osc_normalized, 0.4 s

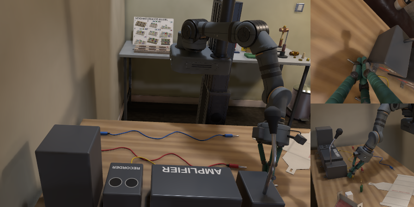R -146 679 18, 13 55 -82, 19 80 57, 2. Base. Camera 234 1310 588, -1 -91 -43, -100 -1 5

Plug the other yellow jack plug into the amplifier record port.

[-0.009, -0.115, -0.001, 0.025, -0.005, 0.007, 1.00, 0.000, 0.000, 0.000]
